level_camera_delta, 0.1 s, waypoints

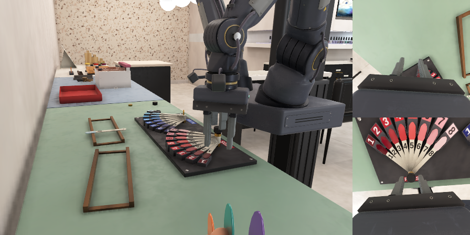R 131 245 799, 1 100 0, -37 0 93, 38. L 96 215 564, 0 100 0, -95 0 32, 38. Base. Camera 330, 0 27 96, 100 -1 0

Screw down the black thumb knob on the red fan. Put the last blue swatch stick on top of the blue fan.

R485490505500501500500 L500500500 B500501500
